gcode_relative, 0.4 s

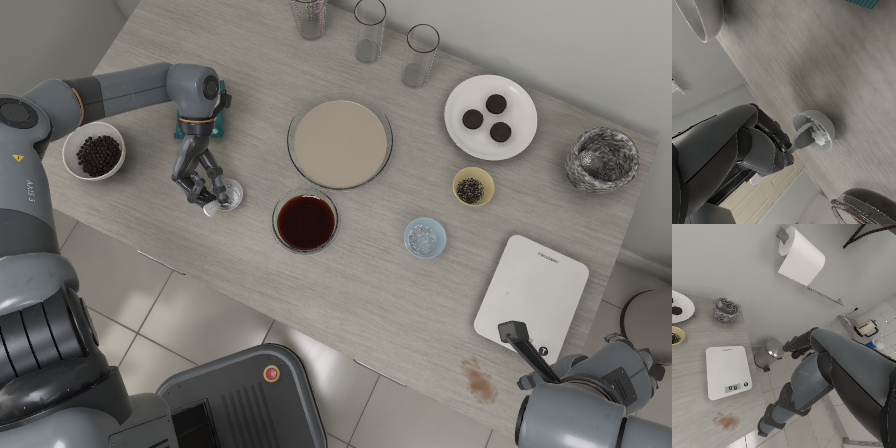R 619 4 406, 0 0 -100, 100 0 0, 96, tips 17 -13 122, 29 106 123, 6 107 125, -18 107 121. L 223 467 72, 25 -88 -40, 90 6 44, 0, tips 17 -40 123, 24 -56 124, 6 -54 123, -14 -43 57. Camera 364 108 1053, 6 23 -97, 95 -32 -1

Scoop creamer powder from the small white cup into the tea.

T2 G91 G1 X-3.2 Y-0.3 Z0.5 A1.8 B-11.5 C-0.3 S0.0
